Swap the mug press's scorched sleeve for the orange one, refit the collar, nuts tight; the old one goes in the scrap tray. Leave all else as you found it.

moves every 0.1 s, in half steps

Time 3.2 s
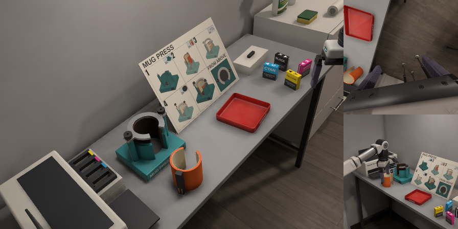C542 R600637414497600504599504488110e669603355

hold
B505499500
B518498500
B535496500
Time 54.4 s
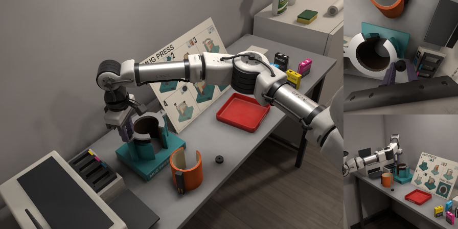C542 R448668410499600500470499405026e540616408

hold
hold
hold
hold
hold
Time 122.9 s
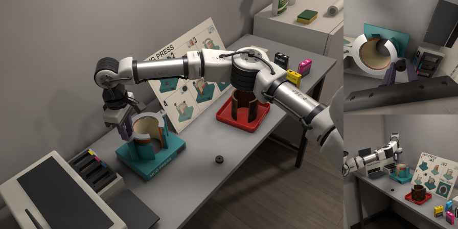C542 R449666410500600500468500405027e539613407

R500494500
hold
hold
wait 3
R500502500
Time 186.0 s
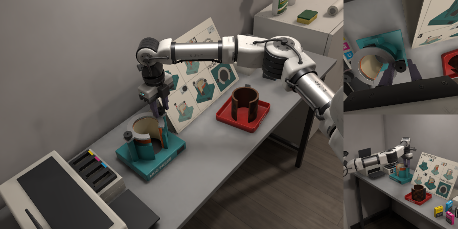C542 R473669437501600500561499579036e562614418

R500500500498376501500
R500500500498376501500
R500500500500374500500
R500500500499374498500
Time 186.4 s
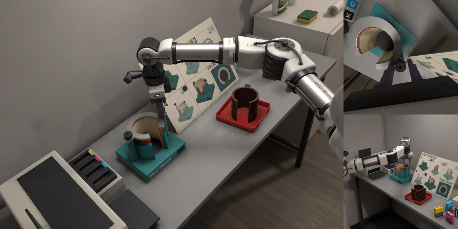C542 R473668436500600500479500598036e562615418

R500500500499376498500
R500500500500376500500
R500500500500376500500
R500500500499376498500
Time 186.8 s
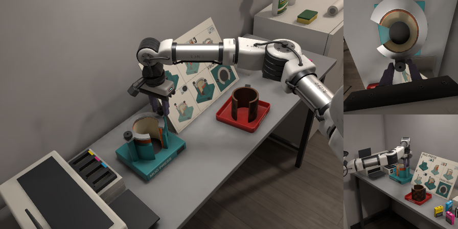C542 R473668437500600501412500547036e562616419

R500500500499376498500
R500500500499374498500
R500500500499374498500
R500500500497376499500
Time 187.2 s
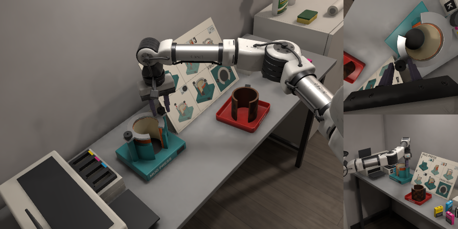C542 R473668436500600500407500463036e562617419

R500500500497376499500
R500500500500384500464
R500500500500422500500
hold
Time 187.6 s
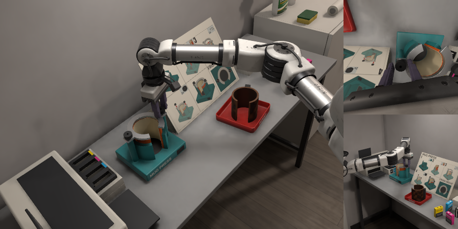C542 R473668436500600500458500409036e562617419

hold
hold
hold
hold
hold
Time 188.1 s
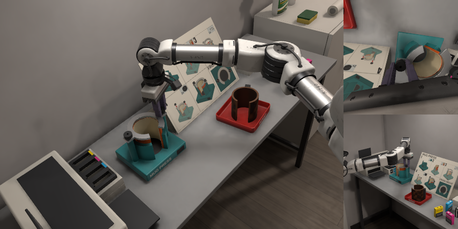C542 R473668436500600500460500408026e562617419

R498500501500548500500e502504499
R498500501503594501500
R500500500503620501500
R500500500503622501500
